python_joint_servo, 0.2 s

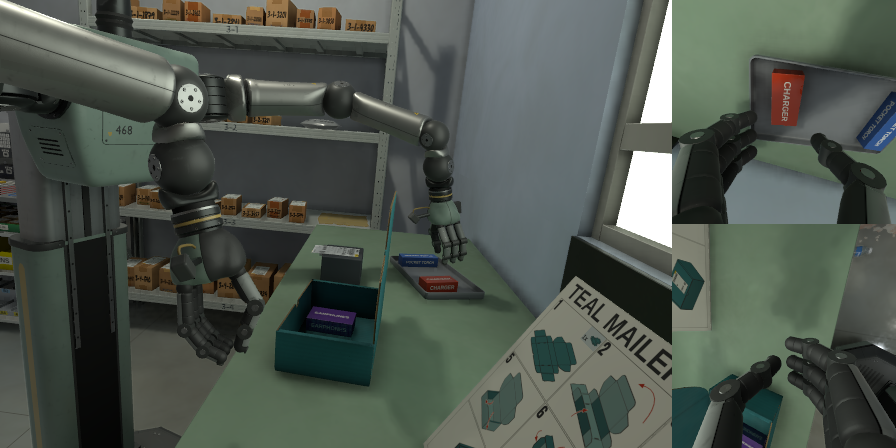R joints 100 49 -108 123 -72 -19 -48, 516 -221 939, 34 -1 -94, -82 -50 -29, 5, tips 0 -12 145, 23 11 146, 0 10 146, -23 10 147. L joints 100 44 -122 60 -64 7 58, 669 489 912, 17 14 -97, -63 78 0, 62, tips 0 40 145, 23 -39 147, 0 -39 147, -23 -39 147. Torso joints 746. Base. Camera 819 -613 1218, -38 89 -23, 91 41 7
right.servo_j([1.753, 0.859, -1.884, 2.142, -1.259, -0.329, -0.840])
right.gripper.move(0.005)
right.move_thumb(0.000, -0.012, 0.145)
right.move_index(0.023, 0.011, 0.146)
right.move_middle(0.000, 0.010, 0.146)
right.move_ring(-0.023, 0.010, 0.147)
left.servo_j([1.741, 0.774, -2.121, 1.054, -1.118, 0.127, 1.008])
left.gripper.move(0.062)
left.move_thumb(0.000, 0.040, 0.145)
left.move_index(0.023, -0.039, 0.147)
left.move_middle(0.000, -0.039, 0.147)
left.move_ring(-0.023, -0.039, 0.147)
torso.move(0.746)
base.move(0.000, 0.000, 0.000)

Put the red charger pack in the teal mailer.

right.servo_j([1.753, 0.858, -1.884, 2.140, -1.258, -0.328, -0.842])
right.move_thumb(0.000, -0.013, 0.145)
right.move_ring(-0.023, 0.011, 0.147)
left.servo_j([1.680, 0.754, -2.117, 1.007, -1.073, 0.127, 1.000])
left.gripper.move(0.065)
left.move_thumb(0.000, 0.042, 0.145)
left.move_index(0.023, -0.040, 0.147)
left.move_middle(0.000, -0.041, 0.147)
left.move_ring(-0.023, -0.041, 0.147)
